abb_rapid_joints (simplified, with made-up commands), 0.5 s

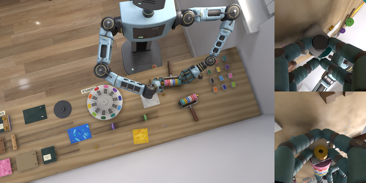R joints 83 22 -86 86 -65 73 66, 428 55 28, -31 49 -82, -93 3 37, 0, tips 19 -4 130, 19 9 130, -19 19 132, -19 -21 131. L joints 55 95 -76 124 -27 32 -47, 424 207 44, 38 -83 -42, 71 -3 70, 19, tips 19 17 131, 19 -18 131, -19 -8 128, -19 7 128. Torso joints 569. Base. Camera 603 -139 1164, -12 2 -99, 13 99 0
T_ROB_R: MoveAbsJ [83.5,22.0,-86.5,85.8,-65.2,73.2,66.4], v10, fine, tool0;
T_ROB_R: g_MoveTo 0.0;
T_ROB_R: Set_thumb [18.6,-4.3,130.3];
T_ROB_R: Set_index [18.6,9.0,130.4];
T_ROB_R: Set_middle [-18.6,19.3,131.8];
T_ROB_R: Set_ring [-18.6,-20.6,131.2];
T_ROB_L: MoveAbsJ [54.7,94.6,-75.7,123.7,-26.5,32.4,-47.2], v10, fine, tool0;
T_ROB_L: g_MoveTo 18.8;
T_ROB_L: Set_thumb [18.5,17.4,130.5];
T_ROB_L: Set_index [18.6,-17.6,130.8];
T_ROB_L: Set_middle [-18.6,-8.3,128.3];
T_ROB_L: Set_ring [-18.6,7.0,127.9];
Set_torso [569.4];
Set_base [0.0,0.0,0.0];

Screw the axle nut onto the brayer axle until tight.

T_ROB_R: MoveAbsJ [83.4,21.9,-86.5,85.6,-65.1,73.4,66.3], v10, fine, tool0;
T_ROB_R: g_MoveTo 19.6;
T_ROB_R: Set_thumb [18.6,-20.6,131.3];
T_ROB_R: Set_index [18.6,21.0,131.4];
T_ROB_R: Set_middle [-18.6,22.4,130.8];
T_ROB_R: Set_ring [-18.6,-22.6,130.7];
T_ROB_L: MoveAbsJ [54.7,94.6,-75.6,123.7,-26.4,32.4,-47.3], v10, fine, tool0;
T_ROB_L: g_MoveTo 21.1;
T_ROB_L: Set_thumb [18.6,19.6,130.7];
T_ROB_L: Set_index [18.6,-19.9,130.8];
T_ROB_L: Set_middle [-18.6,-10.1,128.3];
T_ROB_L: Set_ring [-18.6,9.1,128.0];
Set_base [0.0,-0.1,0.0];
